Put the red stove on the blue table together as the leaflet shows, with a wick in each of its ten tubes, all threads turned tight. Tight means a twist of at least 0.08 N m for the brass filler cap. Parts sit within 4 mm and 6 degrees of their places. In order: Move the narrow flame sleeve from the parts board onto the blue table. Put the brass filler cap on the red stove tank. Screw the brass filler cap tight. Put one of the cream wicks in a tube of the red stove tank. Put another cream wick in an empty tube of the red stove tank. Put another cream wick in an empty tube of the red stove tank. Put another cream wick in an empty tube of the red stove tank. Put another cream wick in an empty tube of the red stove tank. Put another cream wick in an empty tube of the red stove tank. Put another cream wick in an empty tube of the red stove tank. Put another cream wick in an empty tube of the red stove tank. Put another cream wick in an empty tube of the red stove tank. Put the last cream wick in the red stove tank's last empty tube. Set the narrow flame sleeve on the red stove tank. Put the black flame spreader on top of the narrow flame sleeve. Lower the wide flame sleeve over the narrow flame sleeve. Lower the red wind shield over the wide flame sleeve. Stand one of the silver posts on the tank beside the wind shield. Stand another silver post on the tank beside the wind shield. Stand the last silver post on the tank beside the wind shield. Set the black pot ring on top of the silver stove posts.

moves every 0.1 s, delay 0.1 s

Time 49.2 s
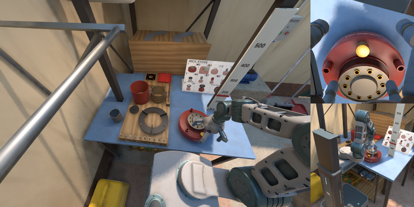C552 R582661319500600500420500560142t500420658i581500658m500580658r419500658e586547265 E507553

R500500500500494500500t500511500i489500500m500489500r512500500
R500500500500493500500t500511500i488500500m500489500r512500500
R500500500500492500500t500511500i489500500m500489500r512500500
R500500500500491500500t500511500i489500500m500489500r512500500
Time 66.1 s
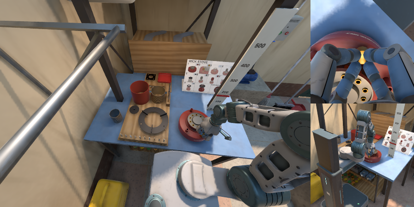C552 R582668319500600500400500508013t500484657i516500657m500516658r484500658e586549271 E507553

R500500500500444499500e499501499
R500501500500448500500
R500504499500466500500
R500507500500491500500e498504502
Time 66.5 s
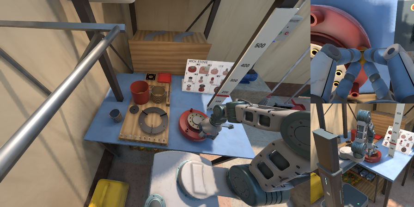C552 R582668319500600500422500437013t500484657i516500657m500516658r484500658e586549272 E507553

R500505500500521500500e497505500
R500504499500544500500
R500504500500555500500
R500503500500557500500m500501500
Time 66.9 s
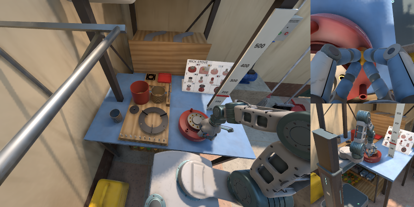C552 R581669319500600500405500468013t500484657i516500657m500515657r484500657e585550272 E507553

R501503500500558499500
R501503500499558500500
R501503500499557500500i499500500r499500500
R501503500499557500500
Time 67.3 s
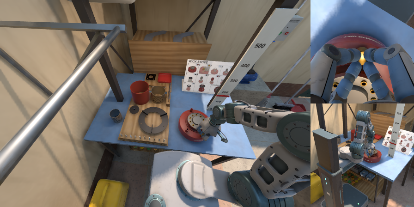C552 R581669319500600500412500548013t500484657i517500657m500516657r485500657e585550271 E507553

R501503500499558500500
R501503500500558500500e498504498
R501503499500558500500
R501503499500558500500
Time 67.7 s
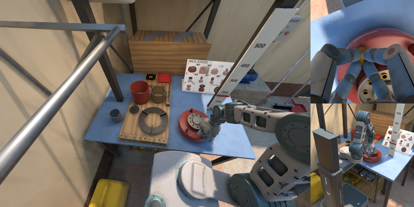C552 R581669319500600500475500597013t500484657i516500658m500516657r485500657e585551271 E507553

R501503500500557500500m500501501r499500501
R501503500500557500500
R501503500500558500500i499500500e498504498
R501503499500558500500t500500501r498500501
